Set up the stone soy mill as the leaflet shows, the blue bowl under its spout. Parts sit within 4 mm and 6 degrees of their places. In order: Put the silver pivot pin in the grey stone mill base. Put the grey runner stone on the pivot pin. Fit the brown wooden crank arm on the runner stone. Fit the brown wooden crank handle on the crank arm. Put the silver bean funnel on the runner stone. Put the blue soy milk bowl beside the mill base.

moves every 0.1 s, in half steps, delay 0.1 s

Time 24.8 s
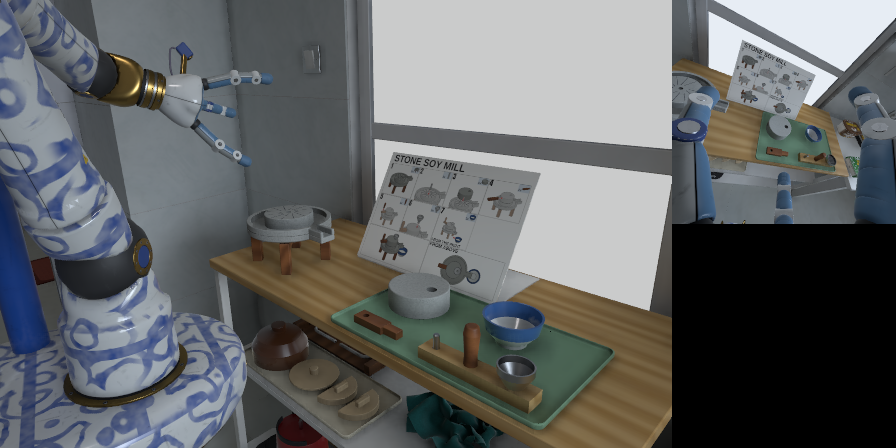C518 R460522475580535549552503414142t500418647i571541647m429541647e418479366

hold
R509502505496502499500t500506500i495497500m505497500
R522506515492504501500t500512500i490494500m510494500
R542516532486506502500t500511500i490494500m510494500
R563526546480506501500t500509499i491495499m509495499
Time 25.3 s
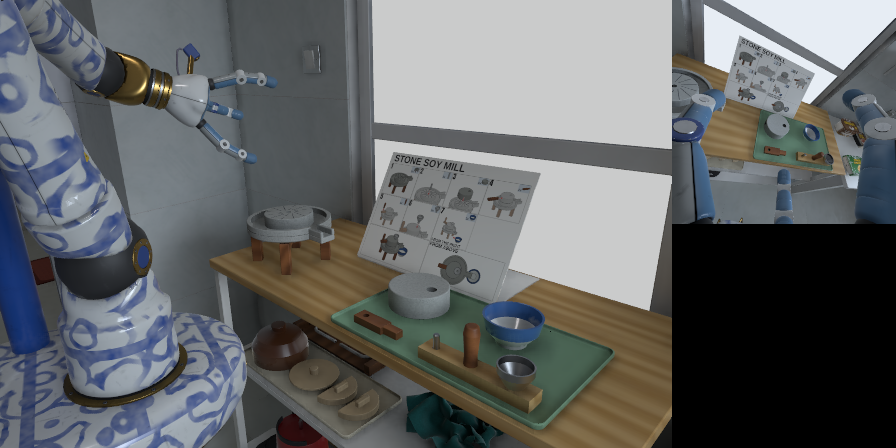C518 R465524478581538545549499413126t500429647i562536647m438536647e419476372

R577540556476502499500t500506500i491495500m509495500
R581548559474496495500t500505500i490495500m510495500
R582558555475490493500t500506500i490494500m510494500
R580564551473486491500t500507500i490494500m510494500
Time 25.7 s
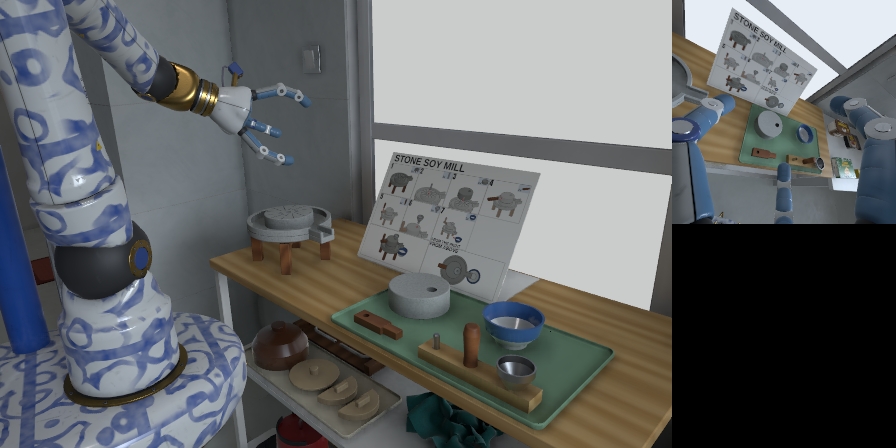C518 R481534490581544538550481415105t500436647i551530647m449530647e422472393

R577568544473482491500t500508500i490494500m510494500
R572570535471476488500t500508500i490494500m510494500
R567570527471474488500t500508500i490494500m510494500
R562566518471472490500t500508500i490494500m510494500
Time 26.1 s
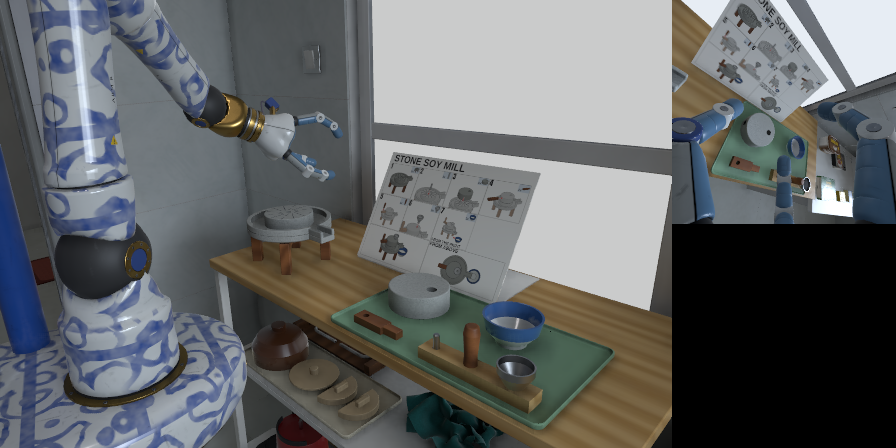C518 R497549499579546540559460430080t500446647i539523647m461523647e429472410

R557562509470472494500t500509500i489494500m511494500
R553558499470472494500t500510500i495497500m505497500
R549554492470472496500t500512500i495497500m505497500
R546552488470472498500t500512500
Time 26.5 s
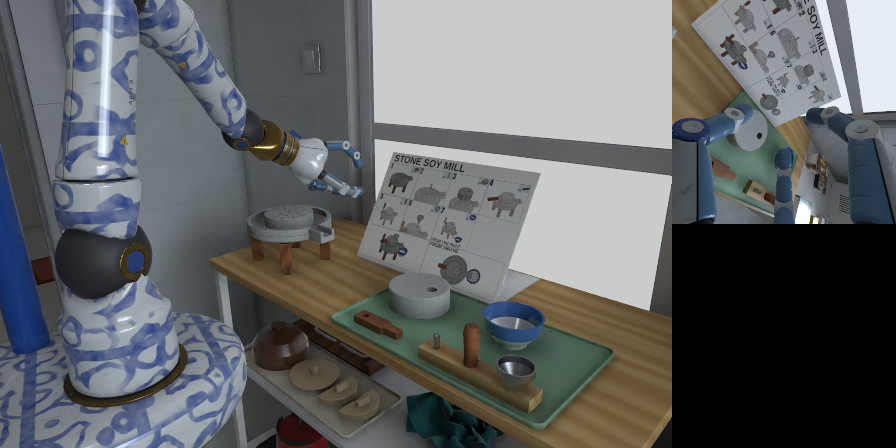C518 R510563500572553545569443456057t500460647i530517647m470517647e435474418

R543548481470472500500t500501499i496498499m504498499
R540544475470472500500t500505498i490495497m510494497
R538540471471472502500t500501500i499500500m501500500
R536538468471474504500t500508499i494497498m505497498
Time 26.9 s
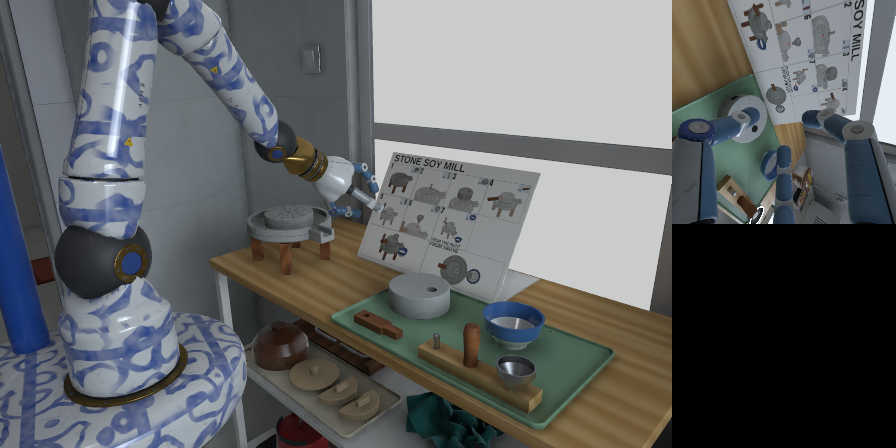C518 R517572495564562546575437481044t500464646i524514645m476514645e441476421

R535534464471474504500t500500501i505502501m495503501
R531532460471474506500t500501500i501500500m499501500
R532530454471474508500t500500501i505502502m495503502
R530528453473474509500i503502501m497501501
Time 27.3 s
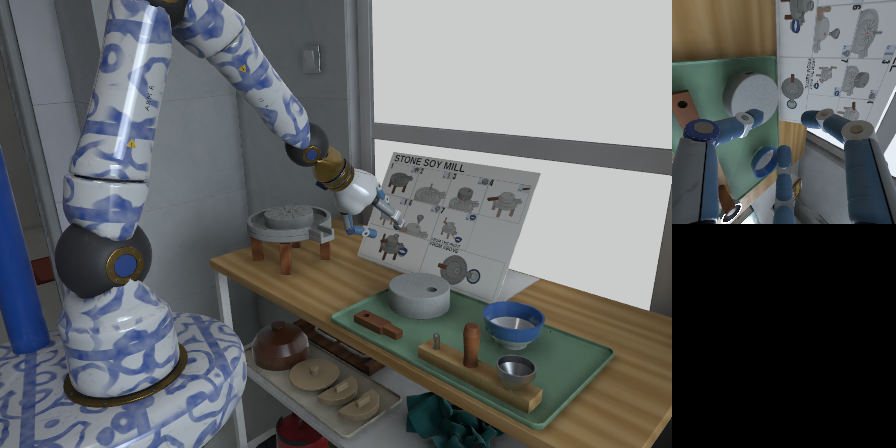C518 R525580486551575542579439513047t500467646i527515646m473516646e447477421

R528524451472474511500
R529522449472474513500
R527520447472474513500
R525518445472474513500
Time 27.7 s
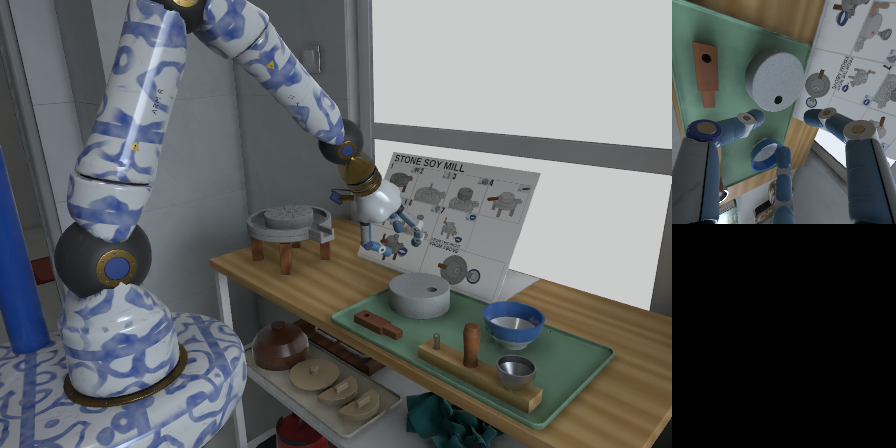C518 R530585476539585535578449536049t500467647i529517647m471516647e453479420

R525516443472474515500
R524516441474474515500
R524514439474474515500
R522512438474474517500
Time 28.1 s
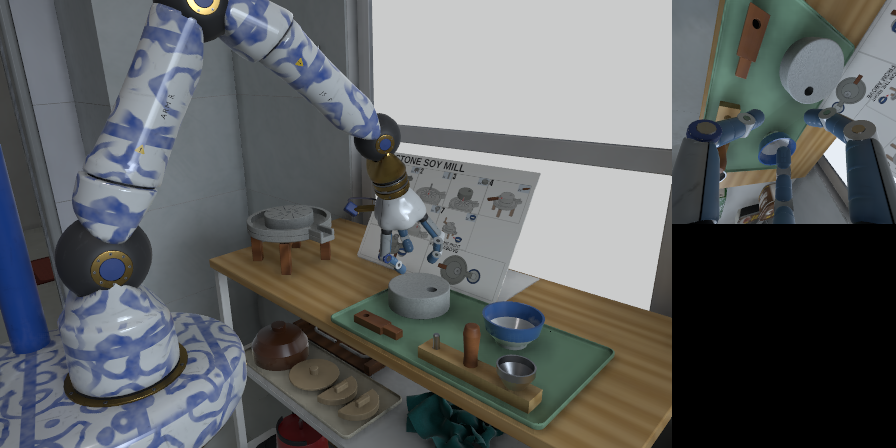C518 R534588463524594524573467560050t500467647i529517647m471516647e460482419

R522510438474476517500
R520508438476476517500
R520506438477474519500
R520508438477474519500
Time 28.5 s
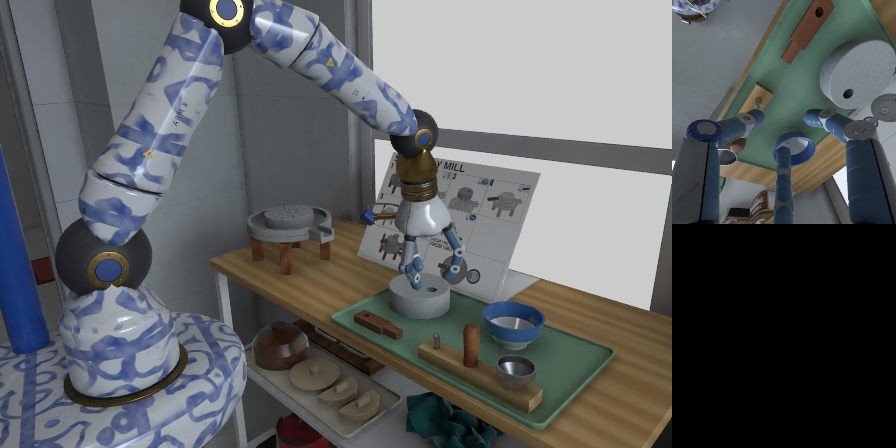C518 R538590450508599509562488577050t500467647i529517647m471516647e468486420

R514514451480480516500
R508522471489490509500
R504518488496496503500
R501508496
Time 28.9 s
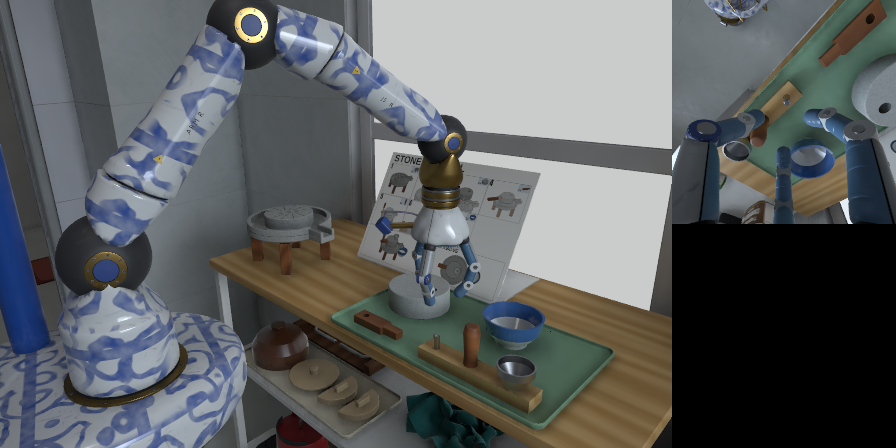C518 R541594442500600501555500584050t500467647i529517647m471516647e474490420

hold
hold
R500502502t500501500i499499500m501500500
R501516508t500505500i496497500m505498500
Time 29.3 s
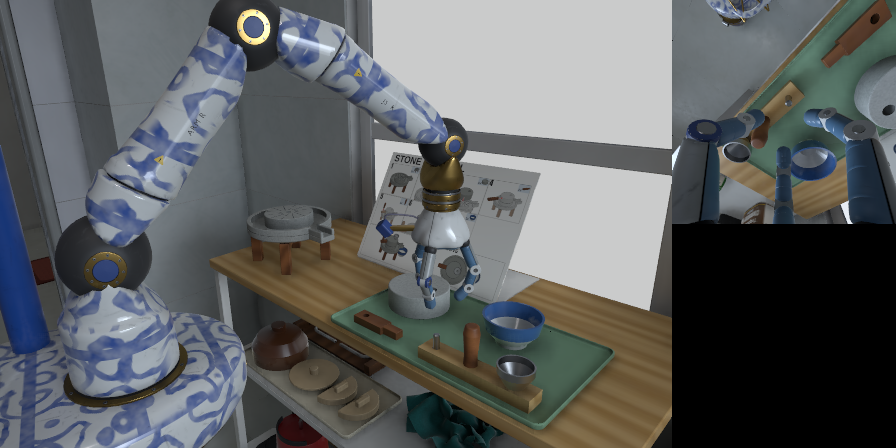C518 R540595442500600500555500584049t500467647i529517647m471516647e474490420

R500532514498500500500
R500548512t500505500i495497500m505497500
R499556506t500505500i495498500m504497500
R500560500t500505500i495498500m504497500
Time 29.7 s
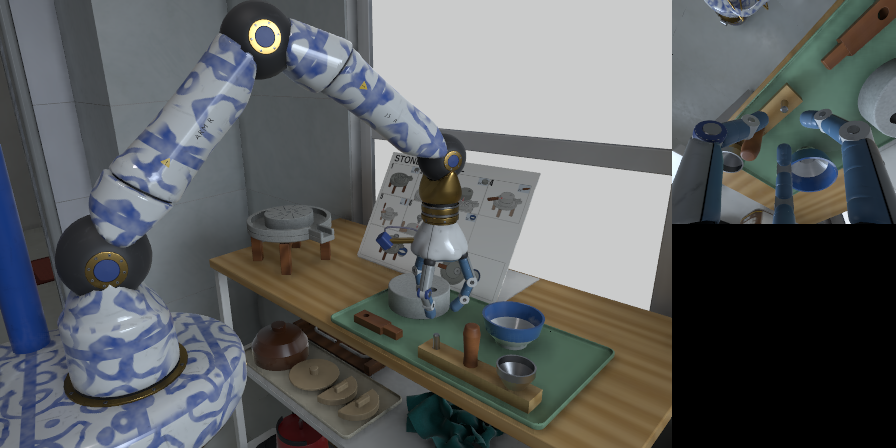C518 R540604444500600499555501584037t500474647i524513647m477513647e478494423

R500560498t500505500i495497500m505497500
R500552500t500505500i495497500m505498500
R498542500t500505500i495497500m505498500
R498524500t500505500i495497500m505497500
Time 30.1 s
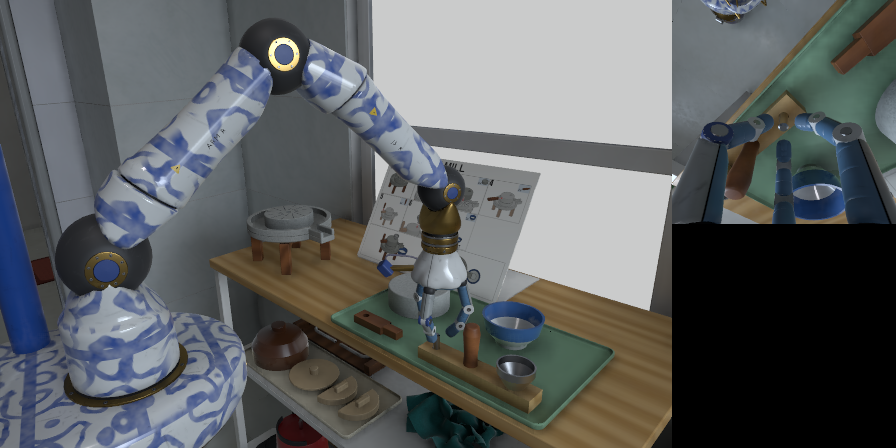C518 R540615444500600499555501584025t500480647i518510647m482511647e482499425

Rt500505500i495497500m505497500
Rt500505500i495497500m505497500
Rt500505500i495497500m505497500
Rt500505500i495497500m505497500
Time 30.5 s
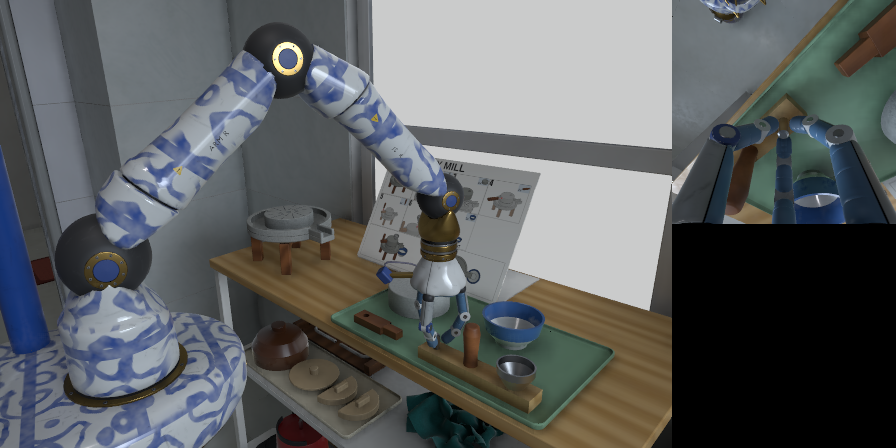C518 R540616444500600499555501584012t500486647i512507647m487507647e483499425

Rt500505500i495497500m505497500
Rt500501499i498499499m502499499
Rt500505497i492495495m508495495
Rt500511494i486492491m514492491
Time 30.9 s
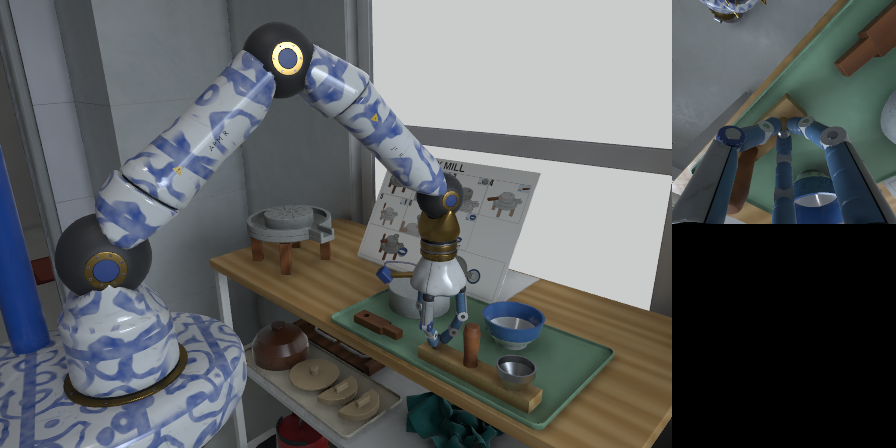C518 R540616444500600499555501584007t500488647i510506647m490506647e482499425

Rt500514492i482490488m518489488
R500498500
R500484500
R500468500
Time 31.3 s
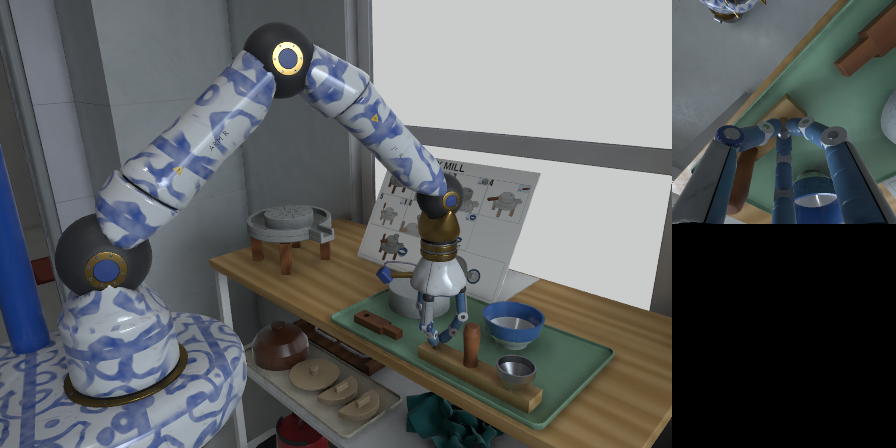C518 R540615444500600499555501584006t500489646i509506646m490506646e482499425

R500464500
R500468500
R500480500
hold
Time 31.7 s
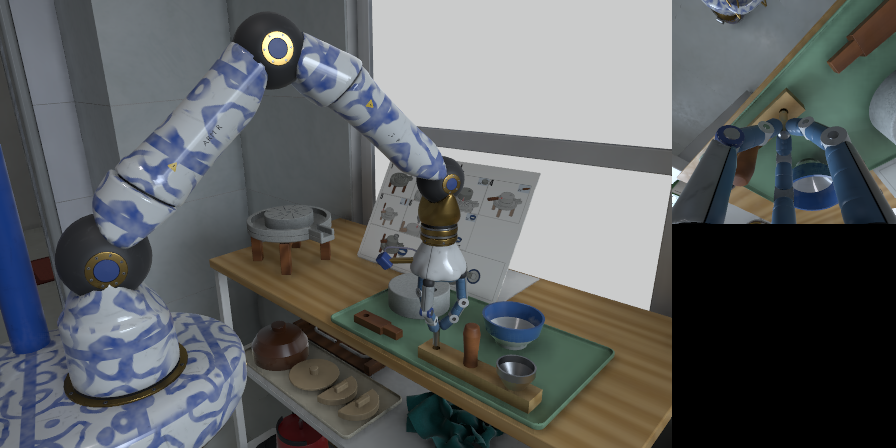C518 R540609444500600500555500584006t500489646i509506646m490506646e479496424

hold
hold
R500496498
R500482498e500482498
R500464500e500464498
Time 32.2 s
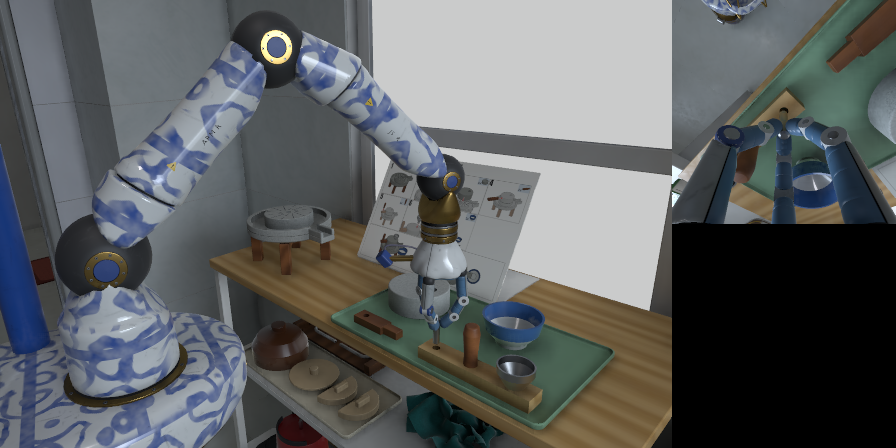C518 R540608444500600499555501584006t500489646i509506646m490506646e479495423

R500456500e500454498
R500460500e502458500
R500472500e502470500
hold
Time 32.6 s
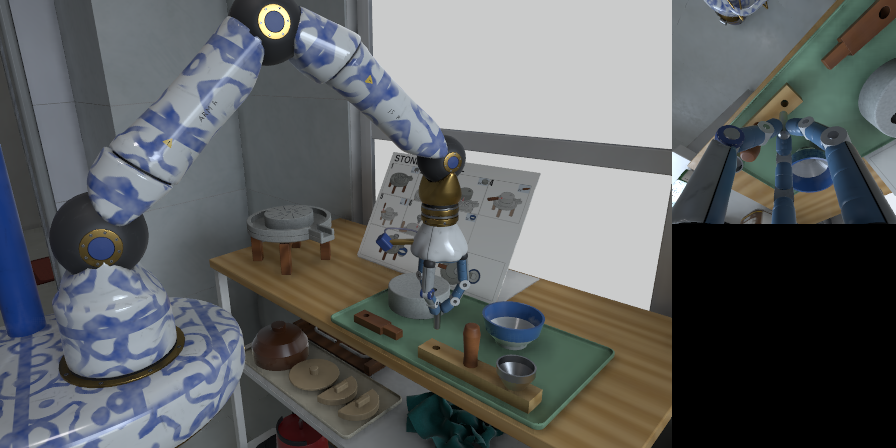C518 R541599444500600499555500584006t500489646i509506646m490506646e480486423

hold
hold
hold
hold
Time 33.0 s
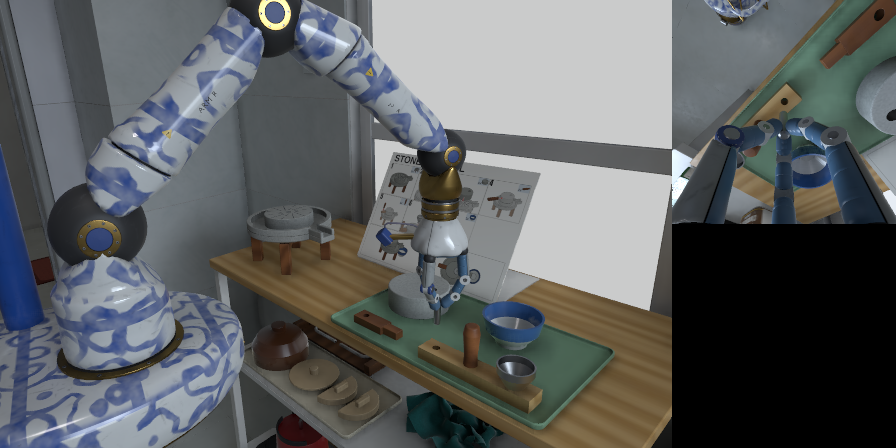C518 R540599444500600499555500584006t500489646i509506646m490506646e480486423

B500501500
B501507500
B501516500
B502526500
R498498502 B503534500
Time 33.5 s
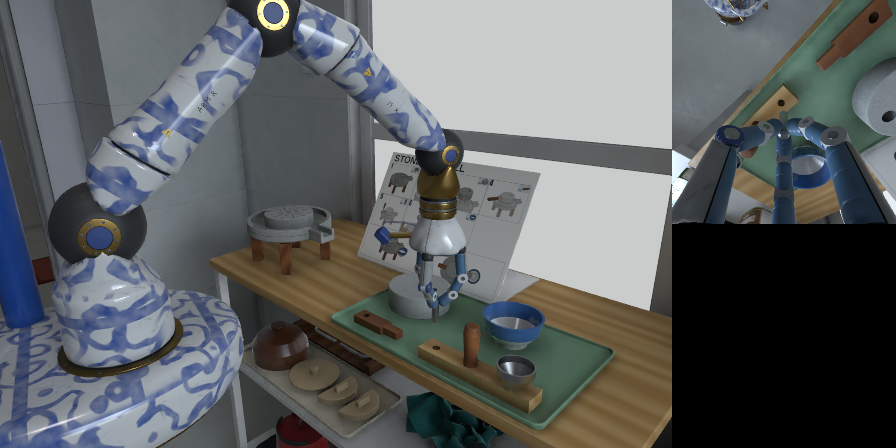C518 R539599448500600500555500584006t500489646i509506646m490506646e477486429

B504542499
B504548499
B505554500
B505556500
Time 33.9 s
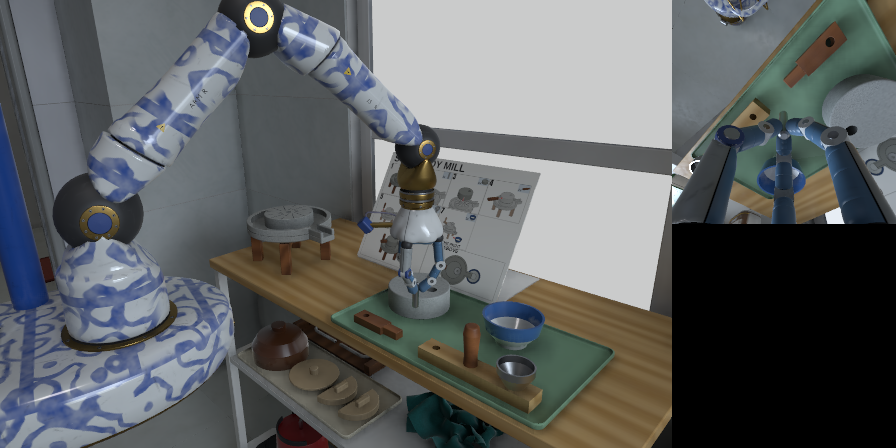C518 R531599465500600500555500584006t500489646i509506646m490506646e469486447

B505557499
B505554500
B504551500
B504545500
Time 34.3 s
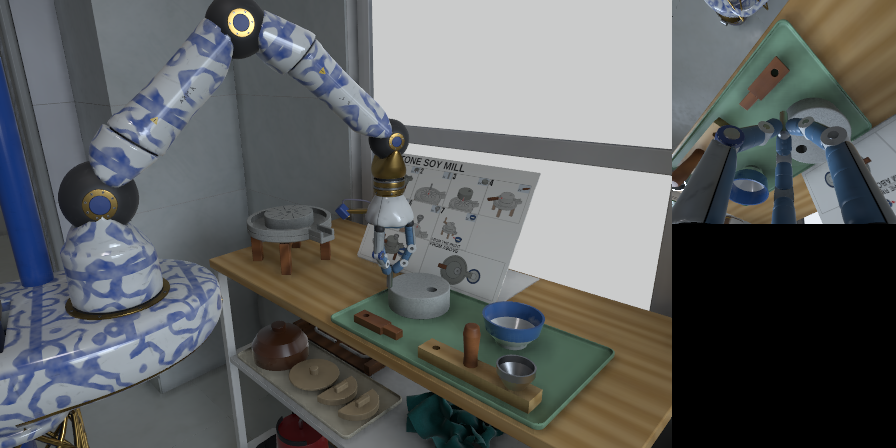C518 R522599487500600499555501584006t500489646i509506646m490506646e460486468

B503539499
B503530500
B502521500
B501510500
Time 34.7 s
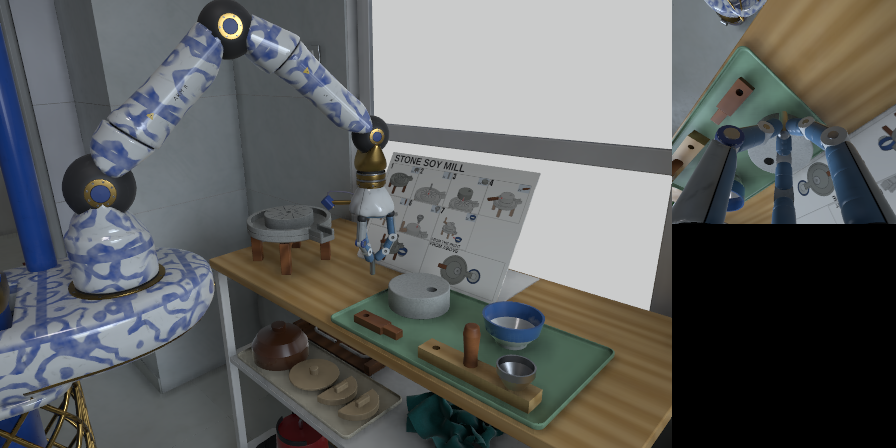C518 R516599501500600499555501583006t500489646i509506646m490506646e455486481

Rt500512494i484489489m518490488
hold
hold
hold
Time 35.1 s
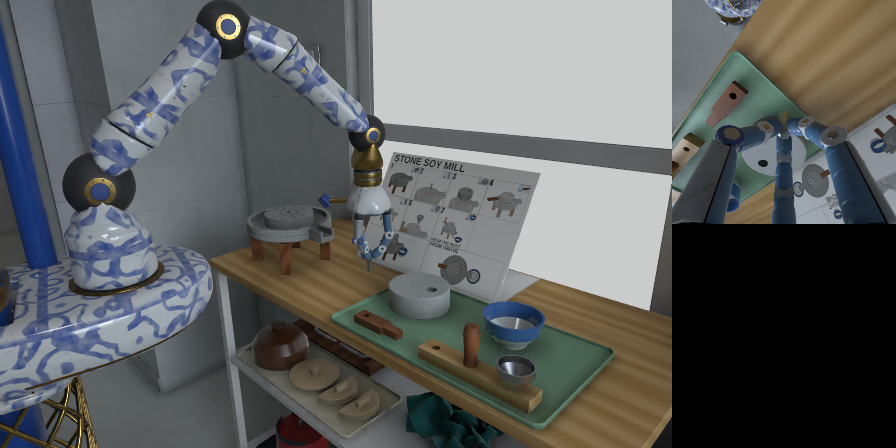C518 R515599502500600499555501583006t500489646i510505646m491506646e454486481

hold
R488492517
R475484537500502500500
R460474557500504500500
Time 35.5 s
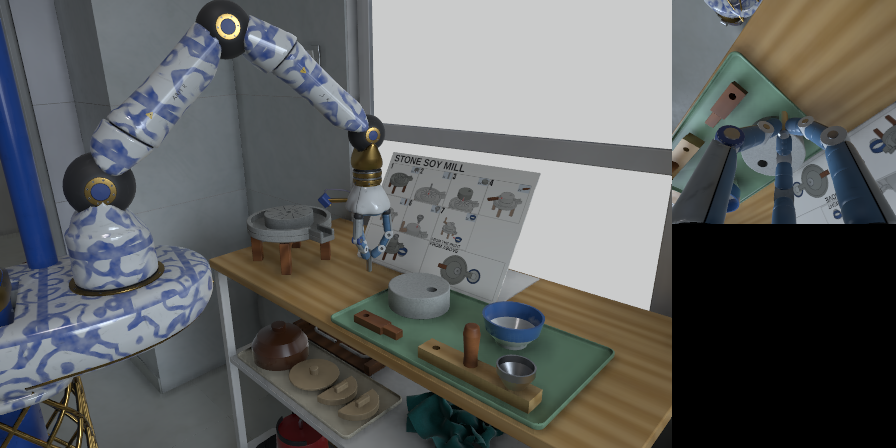C518 R513598504500600499555501583006t500489646i510505646m491506646e452485482

R450466572500506500500
R443460581500506500500
R443458581500506500500
R443458583500506500500
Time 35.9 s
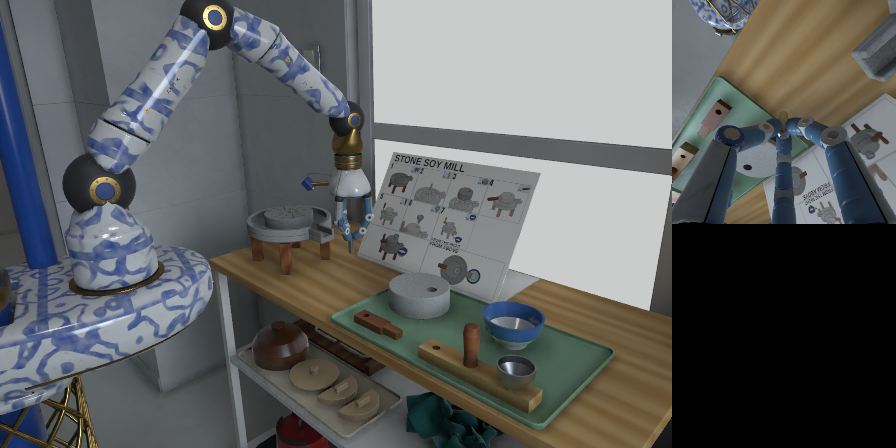C518 R503590520500600499559500581006t500489646i510505646m491506646e443480488

R443460583500506500500
R443460583500506500500
R443460583502506500500
R443462585502504502500
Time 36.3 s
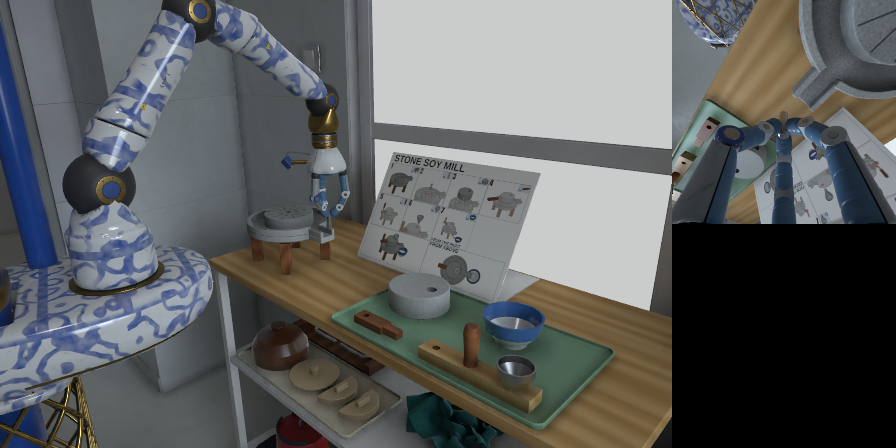C518 R490582537501600499562500578006t500489646i510505646m491506646e435478493

R443464585500504502500
R443468585500506500500t500513493i483491489m517490489
R441472585502506500500
R441482583502506500500
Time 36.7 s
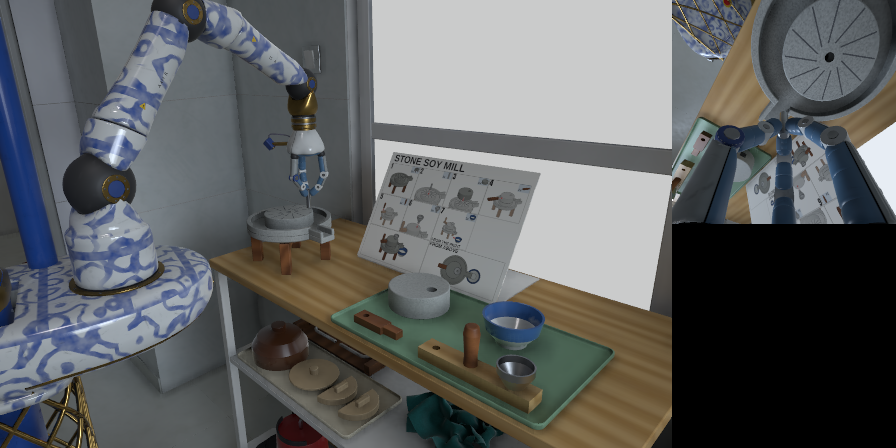C518 R477574555500600500565500576006t500489646i510505646m491506646e430479499

R448494578500506500500
R460516559500504500500
R475534537502502500500
R488534517
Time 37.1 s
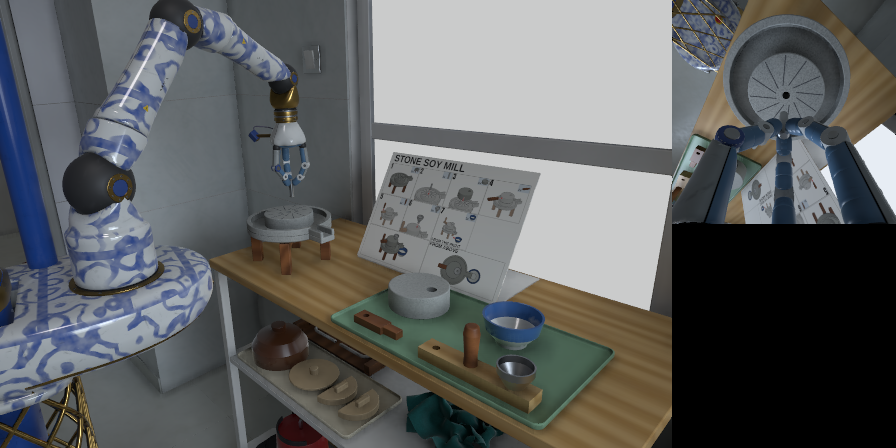C518 R467575570500600499568500573006t500489646i510505646m491506646e428483506

R495526505
R500514500
hold
hold
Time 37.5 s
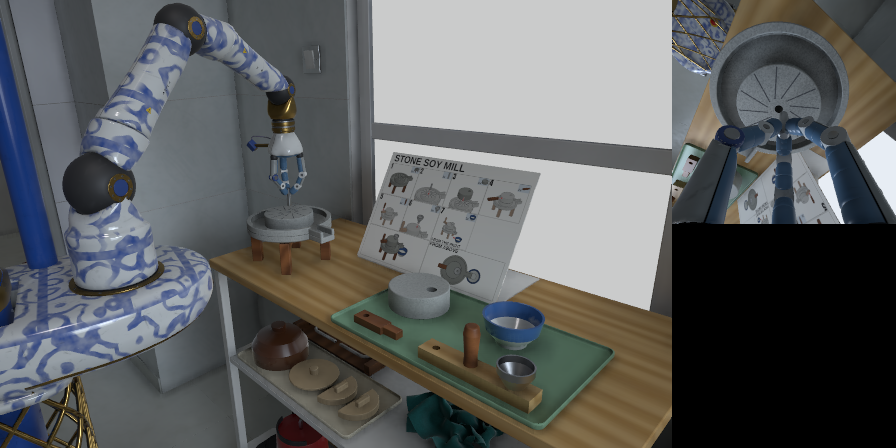C518 R466580571500600500568500573006t500489646i510505646m491506646e428484507

hold
R497508492
R494514485
R496510487
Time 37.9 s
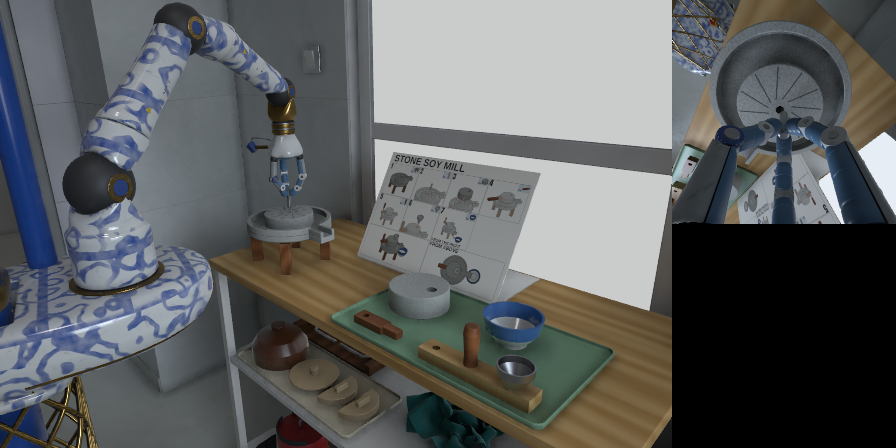C518 R466582569500600500568500573006t500489646i510505646m491506646e428483507

hold
hold
hold
R500502500
R500506500
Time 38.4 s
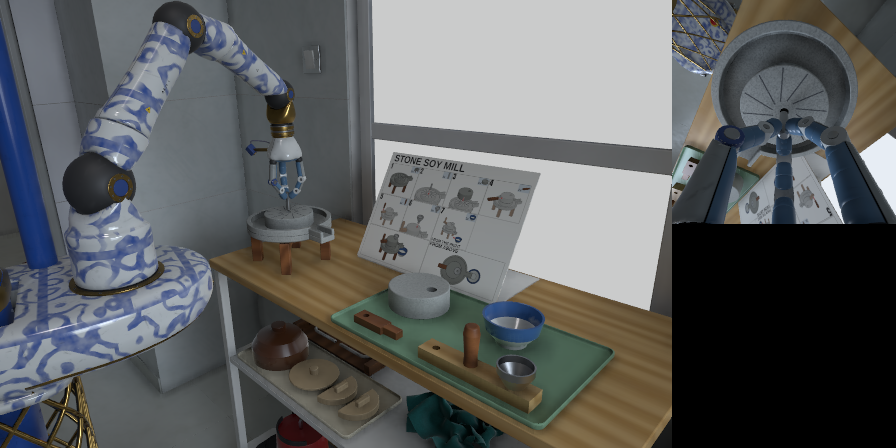C518 R465582569500600500568500573006t500489646i510505646m491506646e428483506

R500512500
R500518500
R500524500
R500528500
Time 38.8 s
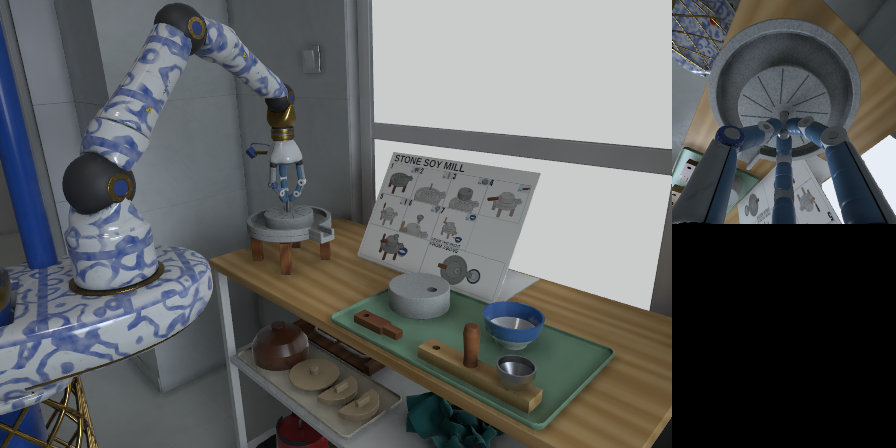C518 R465586569500600500568500573005t500489646i509505646m491506646e429484508

R500522500
R500514500
R500506498
Rm516489489
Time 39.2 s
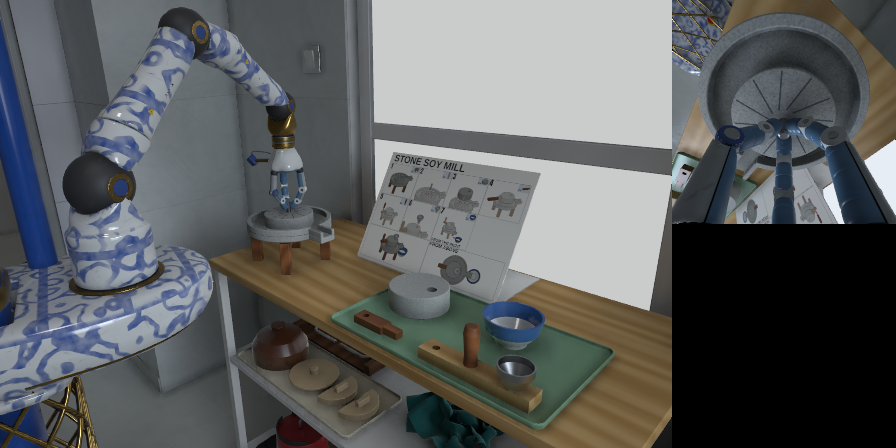C518 R465590569500600500568500573005t500489646i509505646m491506646e429486509

hold
hold
Rt500507497i491495495m509494495
R500498500500498500500t500501500i500500501m501500500
